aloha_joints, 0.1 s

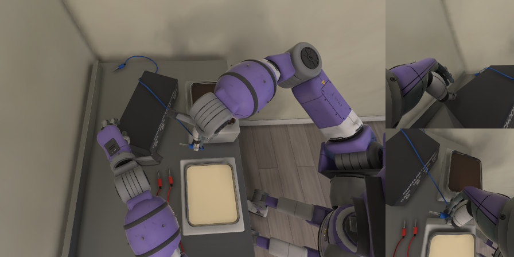R joints 146 31 -94 92 106 -104 152, 518 -88 156, 2 49 -87, -1 -87 -49, 6, tips 13 36 124, 25 56 126, 6 57 125, -10 43 56. L joints 118 16 -75 59 72 -27 24, 767 -50 147, 36 -49 -80, -78 31 -54, 24, tips 15 -27 125, 24 -66 125, 6 -66 125, -10 -40 67. Torso joints 338. Base. Camera 480 96 749, 11 -36 -93, -93 -35 3
[2.053, 0.287, -1.310, 1.022, 1.255, -0.477, 0.413, 0.25, 0.015, -0.027, 0.125, 0.024, -0.066, 0.125, 0.006, -0.066, 0.125, -0.010, -0.040, 0.067, 2.542, 0.542, -1.638, 1.609, 1.847, -1.814, 2.658, 0.06, 0.013, 0.036, 0.124, 0.025, 0.056, 0.126, 0.006, 0.057, 0.125, -0.010, 0.043, 0.056, 0.338, 0.000, 0.000, 0.000]

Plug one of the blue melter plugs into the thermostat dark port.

[2.053, 0.287, -1.310, 1.024, 1.253, -0.477, 0.416, 0.25, 0.015, -0.027, 0.125, 0.023, -0.066, 0.125, 0.006, -0.066, 0.125, -0.010, -0.040, 0.066, 2.583, 0.470, -1.747, 1.488, 1.935, -1.823, 2.695, 0.00, 0.017, 0.058, 0.116, 0.022, 0.043, 0.121, 0.005, 0.047, 0.120, -0.010, 0.042, 0.056, 0.338, 0.000, 0.000, 0.000]
